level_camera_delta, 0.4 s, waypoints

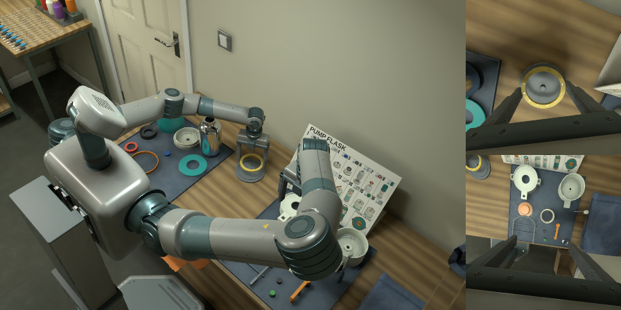R 215 1004 701, 0 100 0, 73 0 -69, 128. L 102 1334 1197, 0 100 0, 96 0 -29, 105. Base. Camera 1393, 1 73 68, 100 -1 0

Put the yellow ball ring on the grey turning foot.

R499500500 L498510496500501500494 B499500500
